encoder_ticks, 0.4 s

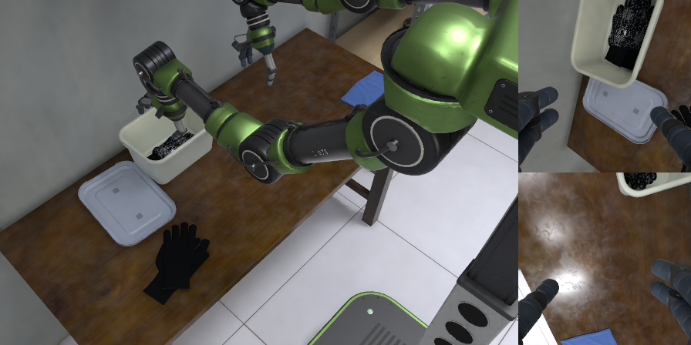R joints -9 66 8 14 -109 18, 697 -98 320, 5 4 -100, 98 -17 4, 89, tips 0 -54 146, 12 52 147, -12 52 147. L joints 1 38 63 7 -111 9, 739 223 321, 49 0 -87, -86 -18 -48, 89, tips 0 54 146, 12 -52 147, -12 -52 147. Torso joints 831. Camera -101 737 1303, 43 -45 -78, -72 -69 1
1949,2801,2142,2204,804,2251,89,0,-54,146,12,52,147,-12,52,147,2064,2483,2766,2124,783,2149,89,0,54,146,12,-52,147,-12,-52,147,831

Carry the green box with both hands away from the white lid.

1958,2730,2302,2349,865,2447,55,0,-36,146,12,33,147,-12,33,147,2092,2508,2726,2262,845,2340,57,0,36,146,12,-35,147,-12,-35,147,832
